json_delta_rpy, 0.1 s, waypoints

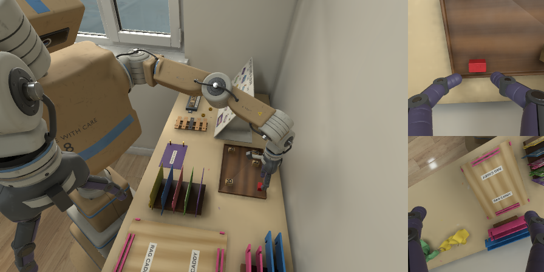R 388 -131 402, 0 0 -100, 0 100 0, 126, tips 0 -74 146, 0 74 147. L 523 401 61, 0 -1 -100, -47 88 -1, 37, tips 0 27 146, 0 -26 147. Base. Camera 620 -137 737, -43 59 -68, 79 61 4

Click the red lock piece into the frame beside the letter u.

{"right": {"position": {"x": 0.9, "y": -0.4, "z": -0.1}, "rotation": {"roll": 0.1, "pitch": 0.0, "yaw": 0.0}}, "left": {"position": {"x": -4.7, "y": -0.2, "z": -20.9}, "rotation": {"roll": 0.1, "pitch": -0.1, "yaw": 0.0}, "grip": 0.30, "thumb": {"thumb_x": 0.0, "thumb_y": 0.1, "thumb_z": 0.0}, "index": {"index_x": 0.0, "index_y": -0.6, "index_z": -0.1}}, "base": {"forward": 0.1, "left": -0.1, "turn_left": 0.0}}
